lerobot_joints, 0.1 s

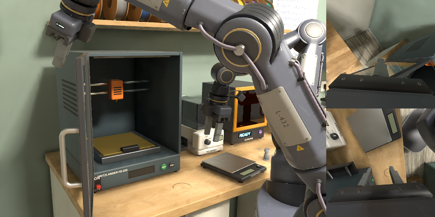R joints -39 -9 -32 126 -35 61 -14, 323 -273 171, 14 -8 -99, -58 80 -14, 51. L joints -15 33 1 35 -11 82 16, 636 163 447, 52 -25 -81, 4 -95 32, 0. Torso joints 520. Camera 263 754 480, 22 -95 -21, -97 -23 0
{"right_j1.pos": -38.9, "right_j2.pos": -9.0, "right_j3.pos": -32.4, "right_j4.pos": 125.6, "right_j5.pos": -34.9, "right_j6.pos": 61.3, "right_j7.pos": -13.7, "right_grip.pos": 46, "left_j1.pos": -15.2, "left_j2.pos": 33.2, "left_j3.pos": 0.8, "left_j4.pos": 34.9, "left_j5.pos": -11.3, "left_j6.pos": 81.9, "left_j7.pos": 16.4, "left_grip.pos": 0, "t1.pos": 519.9}

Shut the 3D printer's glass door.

{"right_j1.pos": -40.1, "right_j2.pos": -12.5, "right_j3.pos": -34.0, "right_j4.pos": 126.9, "right_j5.pos": -37.0, "right_j6.pos": 63.5, "right_j7.pos": -13.7, "right_grip.pos": 46, "left_j1.pos": -15.2, "left_j2.pos": 33.2, "left_j3.pos": 0.8, "left_j4.pos": 35.2, "left_j5.pos": -11.3, "left_j6.pos": 81.6, "left_j7.pos": 16.4, "left_grip.pos": 0, "t1.pos": 520.8}
